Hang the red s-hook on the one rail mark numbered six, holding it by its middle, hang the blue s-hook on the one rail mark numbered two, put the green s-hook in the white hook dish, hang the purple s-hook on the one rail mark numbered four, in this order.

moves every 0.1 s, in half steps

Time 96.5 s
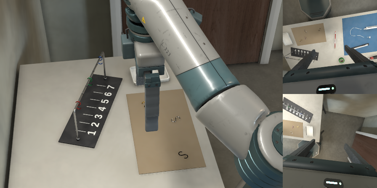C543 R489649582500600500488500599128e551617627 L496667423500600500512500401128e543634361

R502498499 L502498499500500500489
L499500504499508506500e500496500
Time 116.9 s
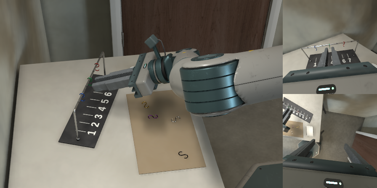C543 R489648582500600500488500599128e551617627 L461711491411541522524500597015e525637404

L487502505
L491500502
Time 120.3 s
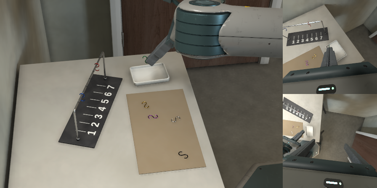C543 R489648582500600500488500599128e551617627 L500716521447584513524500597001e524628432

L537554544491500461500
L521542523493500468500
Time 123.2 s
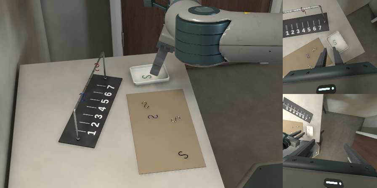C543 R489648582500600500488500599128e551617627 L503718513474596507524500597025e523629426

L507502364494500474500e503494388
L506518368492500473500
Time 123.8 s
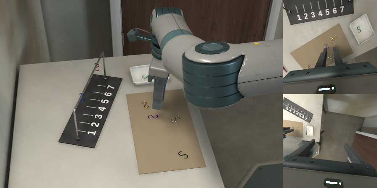C543 R489648582500600500488500599128e552617627 L505725483495600502525500597025e525632402

L502526482
hold
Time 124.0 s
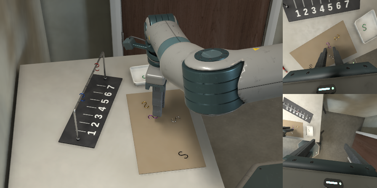C543 R489648582500600500488500599128e552617627 L505728481500600500525500597025e525634402

hold
hold
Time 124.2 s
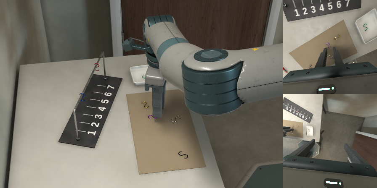C543 R489649582500600500488500599128e552617627 L505728481500600500525500597025e525635403

hold
L503506497500502500500
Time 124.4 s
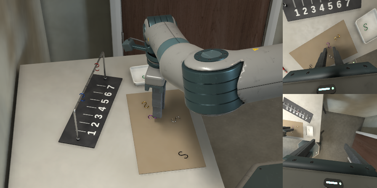C543 R489648582500600500488500599128e552617627 L505729481500600500525500597025e525635403

L503514497500504500500
L503520497500506500500
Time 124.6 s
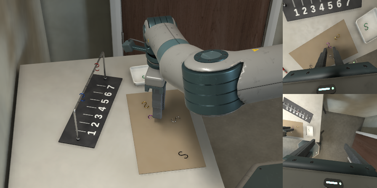C543 R489648582500600500488500599128e552617627 L505729481500600500526500597025e525635403

L503520497500506500500
L502516499
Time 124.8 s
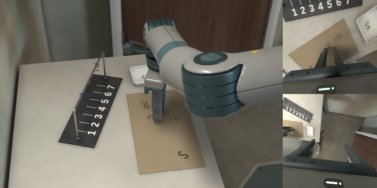C543 R489648582500600500488500599128e552617627 L505731481500600500528500596025e525636403

L502514499
L502510499
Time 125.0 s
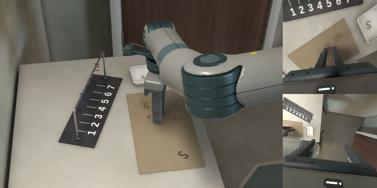C543 R489648582500600500488500599128e552617627 L505733481500600500529500596025e526637403

L502508499
hold
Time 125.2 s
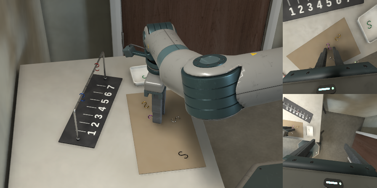C543 R489648582500600500488500599128e552617627 L505734481500600500529500596026e526638403

hold
hold
L500502498502502500497
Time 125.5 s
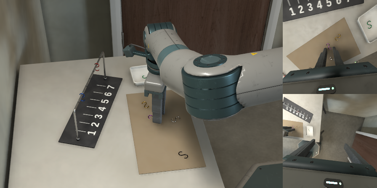C543 R489648582500600500488500599128e552617627 L505734481500600500529500596026e526638403

L500500498
hold
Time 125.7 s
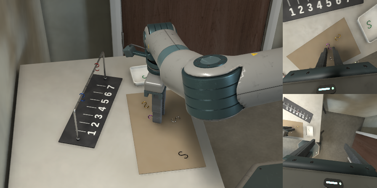C543 R489648582500600500488500599128e552617627 L505734481500600500529500596023e526638403

L502500499500500500497
hold
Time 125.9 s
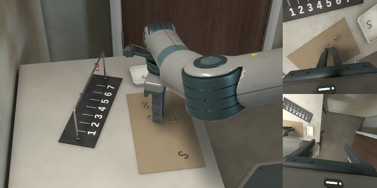C543 R489649582500600500488500599128e552617627 L505734481500600500529500596020e526638403

L502500499500500500497
hold
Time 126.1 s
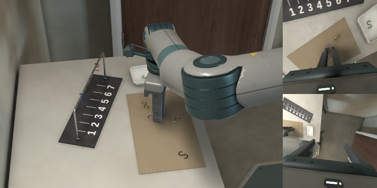C543 R489649582500600500488500599128e552617627 L505734481500600500529500596017e526638403

L502500499500500500497
hold
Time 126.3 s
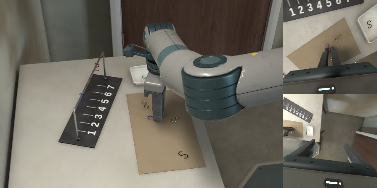C543 R489648582500600500488500599128e552617627 L505734481500600500529500596014e526638403

L502500499500500500497
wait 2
L502496499506502501500
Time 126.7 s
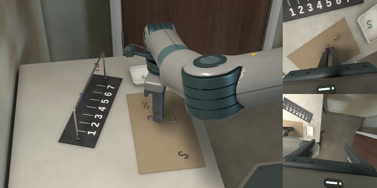C543 R489648582500600500488500599128e552617627 L505734481500600500529500596013e526638403

L502490499511504505500
L500480500520506511500
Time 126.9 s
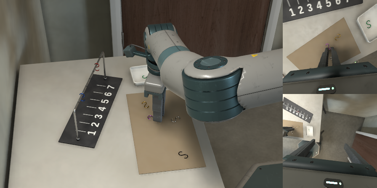C543 R489649582500600500488500599128e552617627 L505733481499600501530499595013e526638401

L498468501529508517500e516492430
L492454500536510523500
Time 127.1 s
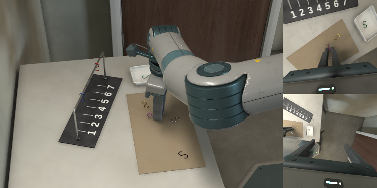C543 R489649582500600500488500599128e552617627 L504731481495599509532493594013e527637396

L487446503543510526500
L476440507548510532500
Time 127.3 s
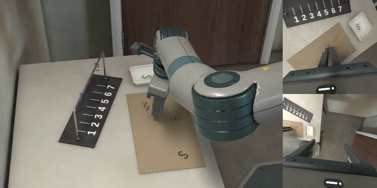C543 R489648582500600500488500599128e552617627 L504728481489598518535487593013e530637387

L469438509553510535500
L460440511557512538500
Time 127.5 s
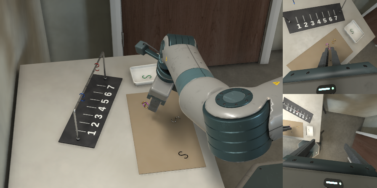C543 R489648582500600500488500599128e552617627 L501723482481593531540478589013e534639378

L454444514556514540500
L447450514556516542500
